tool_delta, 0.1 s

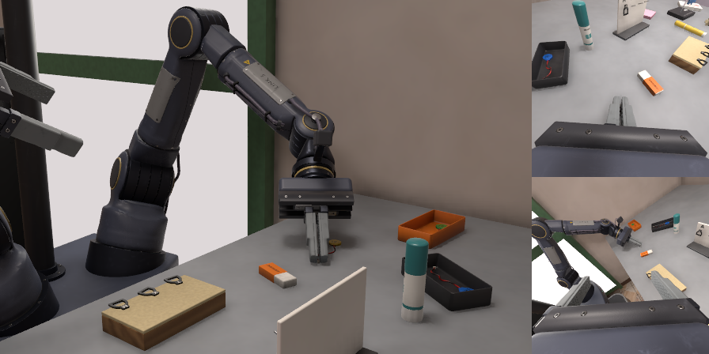R -235 107 671, 64 47 60, 49 35 -80, 110. L 78 325 820, 0 61 -79, -100 0 0, 3. Camera 340, 0 25 97, 100 -1 0

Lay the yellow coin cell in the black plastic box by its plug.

R500500500500500500500 L499500501500499500497
